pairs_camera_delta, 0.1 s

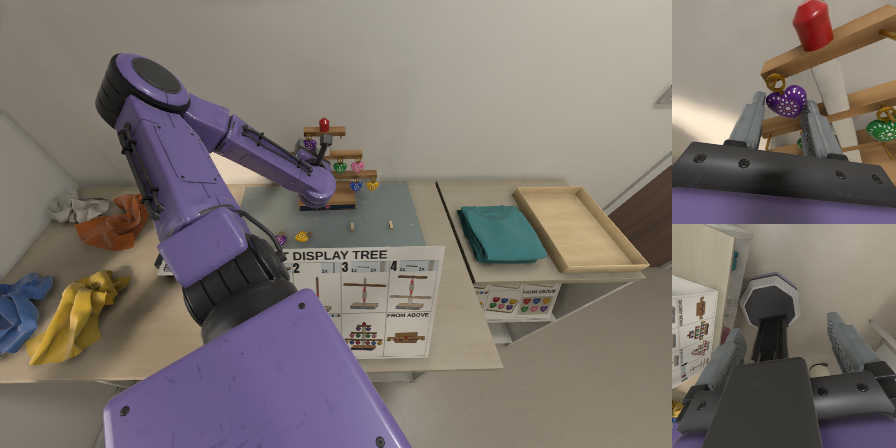R 378 233 221, 0 62 78, 54 66 -52, 94. L -82 -217 758, -18 -65 74, 80 34 49, 42. Base. Head 57 52. Camera 709, 0 -62 -78

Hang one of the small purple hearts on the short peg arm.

R: position x=+0 y=+0 z=+0 | L: position x=+0 y=+0 z=+0 grip=+14 | base forward=+0 left=+0 turn_left=+0.0
